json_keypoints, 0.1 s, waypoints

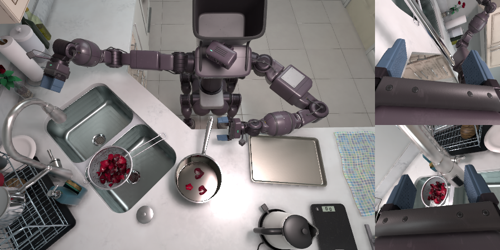R 512 -779 1285, 88 -33 -34, -45 -80 -40, 81. L 612 -38 1042, 2 -100 -5, -57 -5 82, 94. Camera 1036 -215 2044, -41 1 -91, 2 100 1
{"right": {"points": [406.3, -739.5, 1326.5, 534.7, -738.9, 1305.3, 488.9, -819.1, 1265.0]}, "left": {"points": [609.7, 81.7, 1047.3, 579.3, -40.8, 1088.7, 643.9, -35.5, 994.9]}}

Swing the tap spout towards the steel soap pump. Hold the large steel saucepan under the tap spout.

{"right": {"points": [407.4, -741.3, 1325.2, 535.8, -740.1, 1304.2, 490.5, -820.7, 1264.1]}, "left": {"points": [608.8, 77.2, 1047.3, 578.5, -45.3, 1088.8, 642.8, -40.1, 994.9]}}
